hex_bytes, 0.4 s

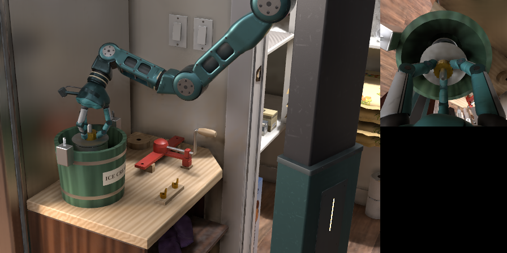R -291 734 1668, -14 99 -4, 42 9 90, 31, tips 0 -24 152, 19 11 152, -22 13 152. Base. Camera 941, 1 39 92, 100 -2 0

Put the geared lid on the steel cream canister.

7F7806849800800800E36800800800800800800800800800800800800
